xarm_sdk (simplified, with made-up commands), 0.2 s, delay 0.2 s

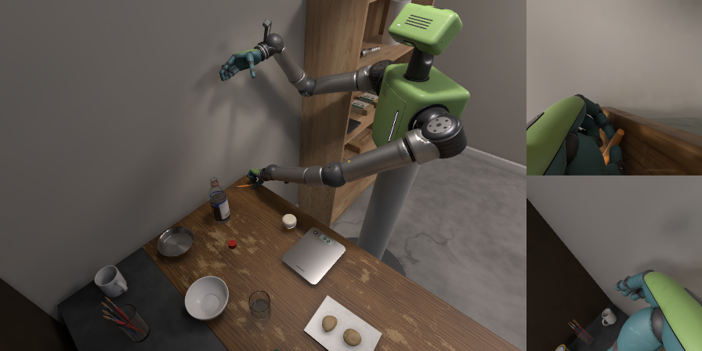R 649 -132 605, 26 90 -34, 97 -26 5, 96, tips 15 -12 123, 21 106 124, 4 106 125, -13 107 122, -28 104 102. L 641 -172 0, 56 1 -83, -3 100 -1, 1, tips 18 -34 106, 19 -57 107, 6 -43 68, -10 -40 60, -21 -40 54. Camera 621 888 1012, -3 -75 -67, -100 8 -5
right.set_servo_cartesian([649.4, -131.7, 604.7, 172.5, -69.7, 82.1])
right.set_gripper_position(850)
right.move_thumb(14.9, -12.0, 123.1)
right.move_index(21.1, 105.6, 124.2)
right.move_middle(3.9, 106.3, 125.3)
right.move_ring(-12.6, 106.7, 121.6)
right.move_little(-28.2, 104.3, 102.2)
left.set_servo_cartesian([640.9, -171.8, 0.2, -179.4, 34.3, -177.7])
left.set_gripper_position(10)
left.move_thumb(17.7, -34.2, 105.8)
left.move_index(18.5, -57.2, 107.3)
left.move_middle(6.3, -43.4, 67.7)
left.move_ring(-9.7, -39.9, 59.5)
left.move_little(-21.3, -39.9, 54.3)

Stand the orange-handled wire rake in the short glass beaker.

right.set_servo_cartesian([649.6, -131.8, 604.7, 172.5, -69.7, 82.1])
left.set_servo_cartesian([641.3, -169.6, 37.8, -179.5, 34.4, -177.7])
left.set_gripper_position(3)
left.move_thumb(17.9, -37.2, 105.0)
left.move_index(19.5, -53.1, 106.6)
left.move_middle(6.3, -44.4, 64.0)
left.move_ring(-9.7, -40.8, 56.8)
left.move_little(-21.4, -41.1, 51.5)
